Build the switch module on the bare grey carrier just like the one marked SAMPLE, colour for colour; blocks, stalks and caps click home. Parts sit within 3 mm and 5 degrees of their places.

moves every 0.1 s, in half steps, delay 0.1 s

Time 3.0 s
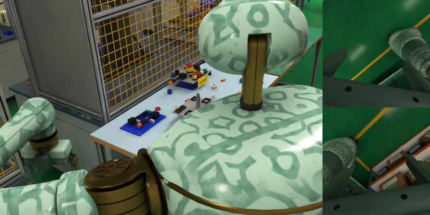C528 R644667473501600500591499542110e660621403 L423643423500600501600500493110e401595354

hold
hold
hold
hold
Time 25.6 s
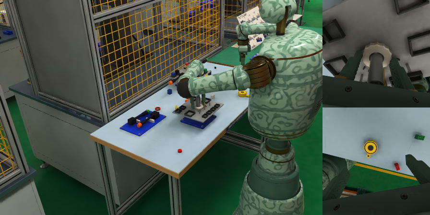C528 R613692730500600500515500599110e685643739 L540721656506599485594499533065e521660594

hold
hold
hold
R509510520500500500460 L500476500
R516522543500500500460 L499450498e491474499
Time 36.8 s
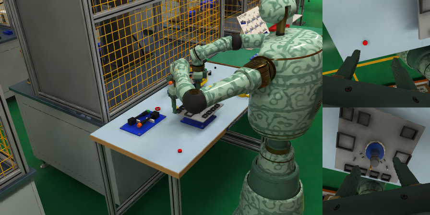C528 R539698659500600500514500599064e597645705 L514693599501600499591499541062e524641527

R588526576e574522584
R596542579e589536582
R596544579e596534575
R596544579e602530568
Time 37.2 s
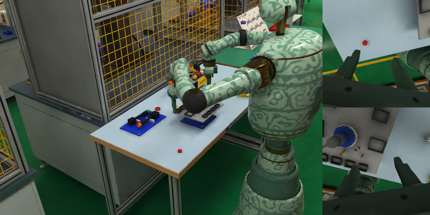C528 R558700675499600500514500599068e613648722 L515693599501600499591499541062e524641527

R596546579e609530558
R596544579500502500500e615528547
R596544579e622524538
R595544577e625520528
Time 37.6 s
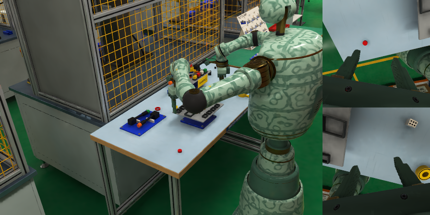C528 R578709692499600500515500599068e636654735 L514693599501600499591499541062e524641527

R593544578e624514517
R593542578
R593542576
R586540570
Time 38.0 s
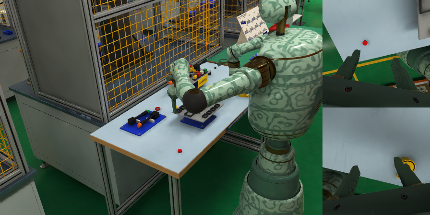C528 R598718710499600500515500599068e664657740 L515693599501600499591499541062e524641527

R571536561
R547534541
R529530523
R513518510
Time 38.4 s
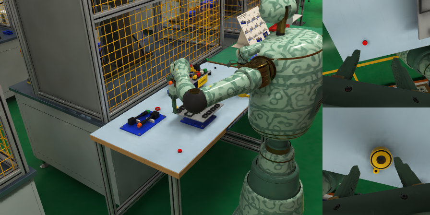C528 R613727722500600500515500599068e682655738 L515693599501600499591499541062e524641527

hold
hold
hold
hold
R500522500
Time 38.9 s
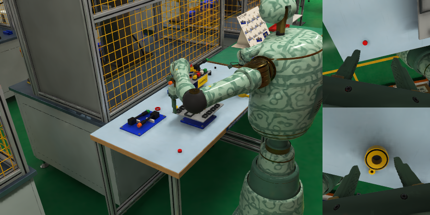C528 R615729724500600501515499599068e683656738 L515693599501600499591499541062e524641527

R500544500502500499500
R500542500
R500526500
R500514500
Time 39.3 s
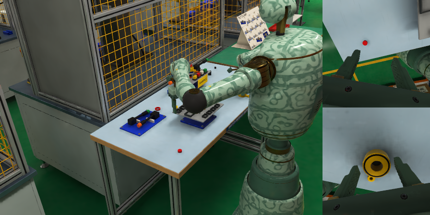C528 R615737724501600501515499599068e682659737 L515693599501600499591499541062e524641527

R500508500
hold
hold
R500500500501500502460
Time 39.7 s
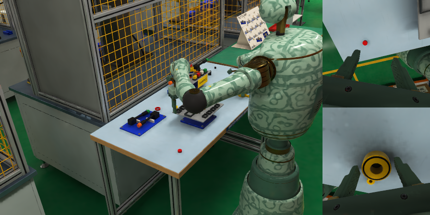C528 R615738724500600501515499599068e681660737 L515693599501600499591499541062e524641527

R500500500500500500460
R502498499500500500460
R500498500500500500490
R500500500500500500490
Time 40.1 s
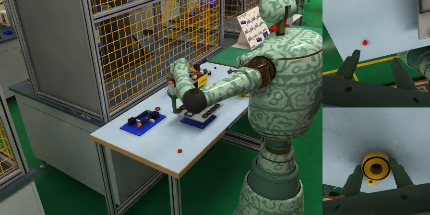C528 R615738724500600502515498599052e682660737 L515693599501600499591499541062e524641527

R500500500500500500490
hold
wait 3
R502470499
R499440498
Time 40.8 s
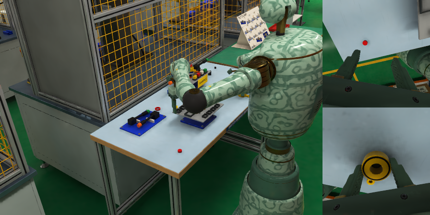C528 R615738724500600502515498599052e682660737 L515693599501600499591499541062e524641527

R492410490
R479394481
R450410458
R422436433
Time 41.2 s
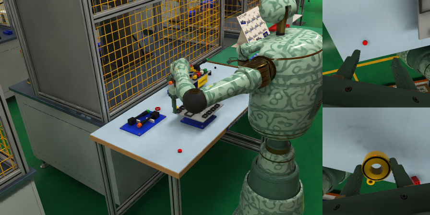C528 R611718721499600502515498599052e682654739 L515693599501600499591499541062e524641527

R405454418
R402462415
R402464415
R403464415
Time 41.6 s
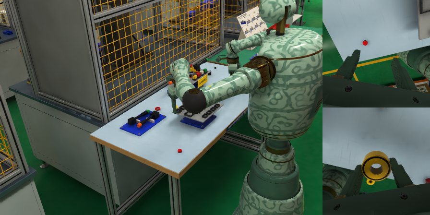C528 R591709704500600502515498599052e657654740 L514693599501600499591499541062e524641527

R404464417
R402464417
R402464415
R403464415
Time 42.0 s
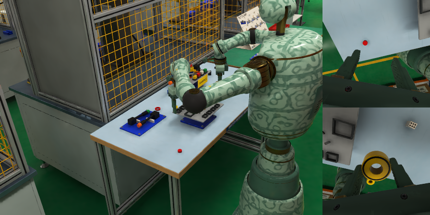C528 R570701685500600502515498599052e628650733 L515693599501600499591499541062e524641527

R404464417e401480424
R404466417499498503500
R409470423
R420474434
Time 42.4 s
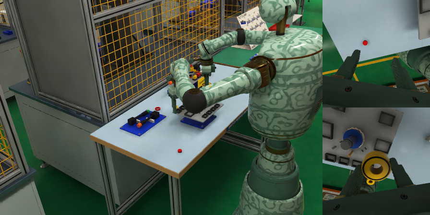C528 R549694667501600501514499599052e606644716 L515693599501600499591499541062e524641527

R443490452
R467506473
R485508489
hold
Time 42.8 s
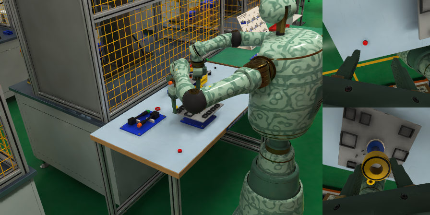C528 R539693658500600501514499599052e596642702 L515693599501600499591499541062e524641527

hold
R503500501
R503502501
R501510502
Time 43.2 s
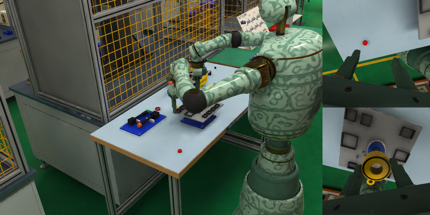C528 R538693658500600501514499599052e596642702 L515693599501600499591499541062e524641527

R501518502501500502500
R501526502
R501530502
R500526500e504530498
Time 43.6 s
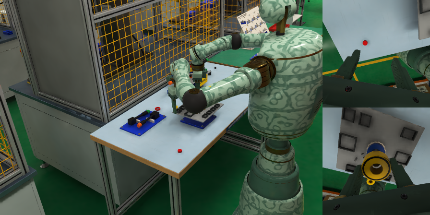C528 R538698658499600501514499599052e596645702 L515693599501600499591499541062e524641527

R502518499e502522499
R502514499
R500512500
R500518500
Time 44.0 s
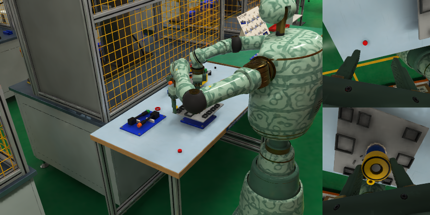C528 R538702658499600501514499599052e596649702 L515693599501600499591499541062e524642527

R500524500
R502524499
R502518499
R502514499
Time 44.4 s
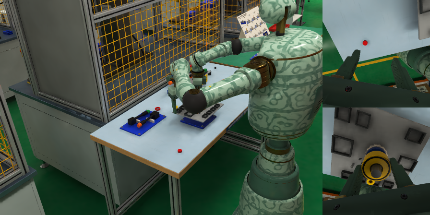C528 R538707658499600501514499599052e597652701 L514693599501600499591499541062e524641527

R501512502
R501514502
R502518499
R502516499
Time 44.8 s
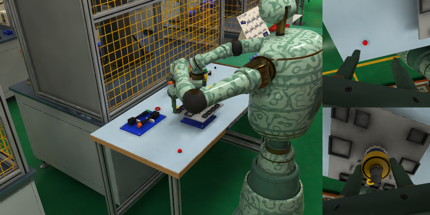C528 R538710658499600501514499599052e597654701 L515693599501600499591499541062e524641527

R500512500
hold
hold
hold
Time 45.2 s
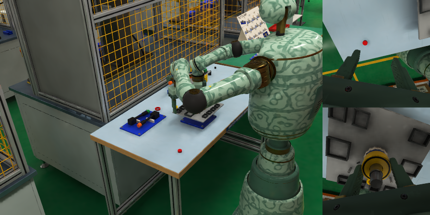C528 R538712658499600501514499599052e597656701 L515693599501600499591499541062e524641527

R502502499500500500516
hold
hold
hold
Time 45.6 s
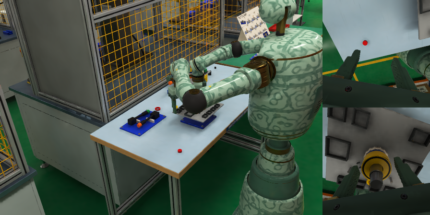C528 R538713658499600501514499599068e597656701 L515693599501600499591499541062e524642527

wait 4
R501498502
hold
hold
R502498499
hold
R502494499
R500474500
R500446500
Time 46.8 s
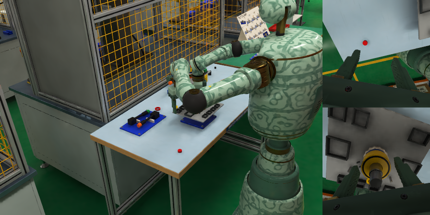C528 R539712658499600501514499599068e597656701 L515693599501600499591499541062e524642527

R503416503
R507404512500506500500
R524440551500528500500
R541488591497550499462
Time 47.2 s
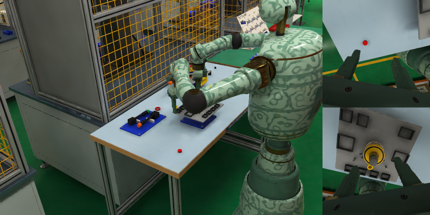C528 R539694661498600501518499598068e597645704 L515693599501600499591499541062e524641527

R550522614497562499500e568508584
R551534615499564498500e574516578
R551536611500562500500e577514570
R551534611500562500500e578512563
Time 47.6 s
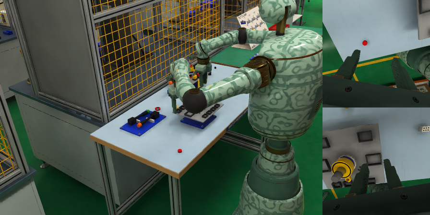C528 R550699684499600501559500581030e610644720 L515693599501600499591499541062e524641527

R551534611499562498500
R552538613499562498500
R551536611500560500500
R551534611500560500500
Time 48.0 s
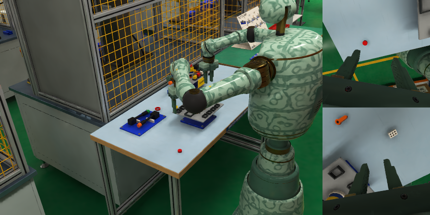C528 R560707709499600501589501546030e626646732 L515693599501600499591499541062e524641527

R551534611500562500500
R549534612500562500500
R549534612500560500500
R549534612500560500500
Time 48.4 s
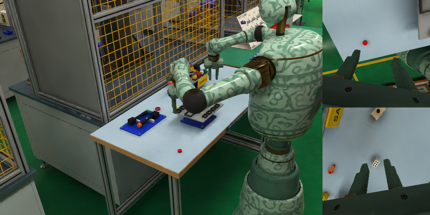C528 R571714733499600500600501501030e641648738 L515693599501600499591499541062e524641527

R549532612502562499500
R549534612502562499500
R548534610501560502500
R547532608501558502500
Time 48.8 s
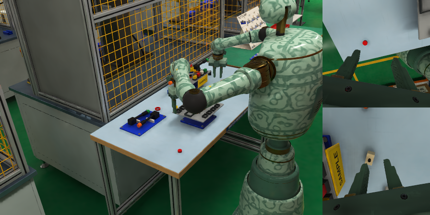C528 R582722757500600500590500456030e650651740 L515693599501600499591499541062e524641527

R546532600502554499500
R537530584502546499500
R524530557503532501500
R511526532503518501500
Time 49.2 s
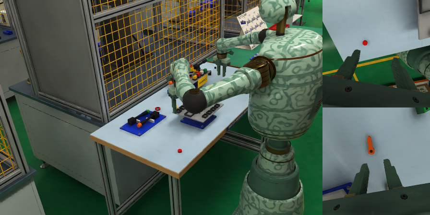C528 R591729777500600500567500426030e650654739 L515693599501600499591499541062e524641527

R505516513
R501504502500502500500
R499500498
hold
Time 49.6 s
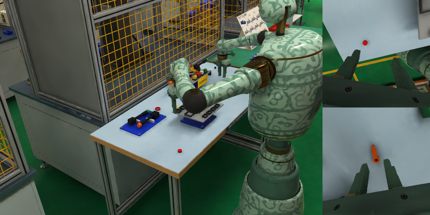C528 R592732780500600500563500422030e648656739 L515693599501600499591499541062e524641527

R500504500
R499522498
R497540499
R499538498
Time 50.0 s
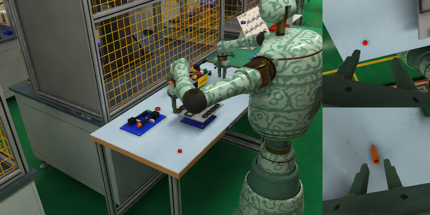C528 R592735779500600500563500422030e647657738 L515693599501600499591499541062e524641527

R500522500
R500512500
R500506500
R500502500
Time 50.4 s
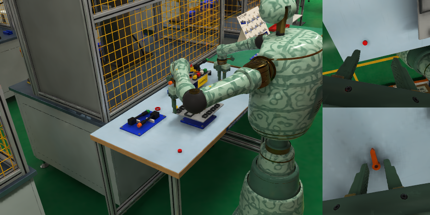C528 R592740779500600500563500422030e644660736 L515693599501600499591499541062e524641527

R500500500
R500500500501500502470
hold
hold
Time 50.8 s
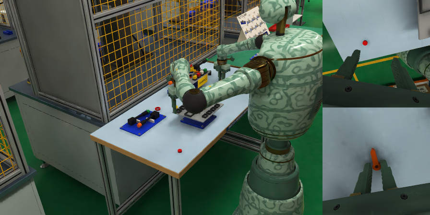C528 R592741780499600501563501422015e644661736 L515693599501600499591499541062e524641527

hold
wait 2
R498476490500496500500
R494456476500486500500
R486454445499464498500
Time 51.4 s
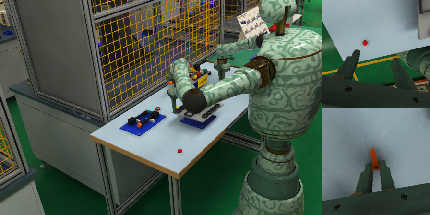C528 R591739779499600501564501423015e646660737 L515693599501600499591499541062e524641527

R474464413499444498500
R467472397499434498500
R468476392499430498500
R468478392499430498500e496486502
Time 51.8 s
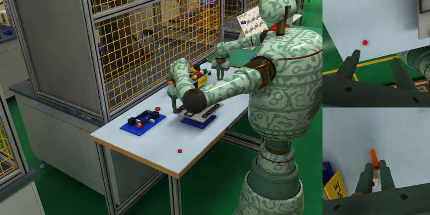C528 R585730760500600502590501456015e652656739 L515693599501600499591499541062e524641527

R468476392497430499500
R468476392497428499500
R467478390499428498500
R467476390500430500500
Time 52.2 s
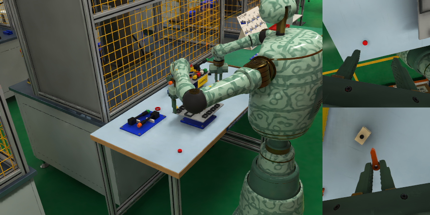C528 R578726737500600501600500508015e650654739 L515693599501600499591499541062e524641527

R468476392500430500500
R468478392499430498500
R466478393499430498500
R467476395497430499500
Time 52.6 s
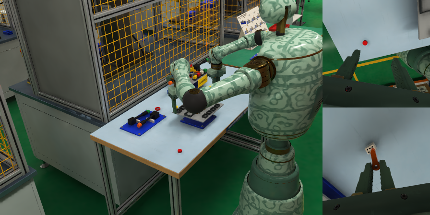C528 R571721714500600502582499557015e640654737 L515693599501600499591499541062e524641527

R469476394498430501500
R469478394500430500500
R468478392500430500500
R468476392500432500500
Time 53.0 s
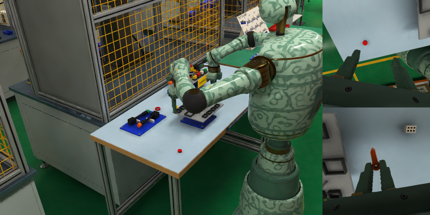C528 R564716691499600501542499591015e626654731 L515693599501600499591499541062e524641527

R467476395498432501500
R470480402498436501500
R474486413500442500500e447508446
R482498436500458500500e463516457
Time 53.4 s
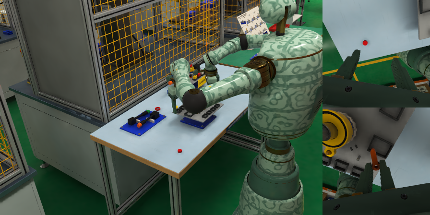C528 R557711669499600500493500600015e611653720 L515693599501600499591499541062e524641527

R490510461498476501500
R496510484498490501500
hold
hold
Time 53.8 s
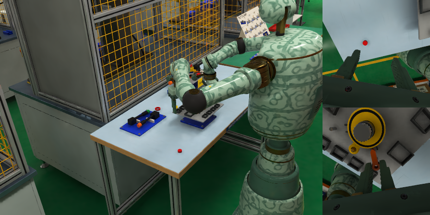C528 R555713662500600500477500597015e606656713 L515693599501600499591499541062e524642527

hold
R503508501501496497500
R503516503502492495500
R503516501502494495500
R502512499
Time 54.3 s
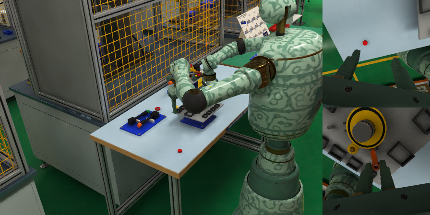C528 R555715662502600500474500597015e606657713 L515693599501600499591499541062e524642527

R502510499500498500500
R500510500500496500500
R500512500501494497500
R500514500502494495500
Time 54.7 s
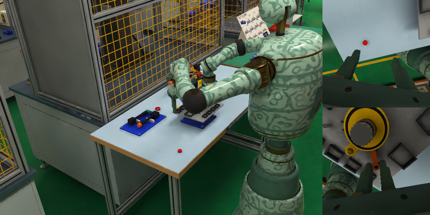C528 R555717662503600501473500596015e605659712 L515693599501600499591499541062e524642527

R502512499502496495500
R500508500
R500504500500504500500
R500504500500510500500
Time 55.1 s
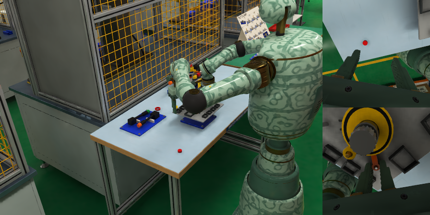C528 R555720662506600502469500595015e604660710 L515693599501600499591499541062e524641527

R500504500500512500500
R500504500499510503500
R500504500498502505500
R500506500499494507500
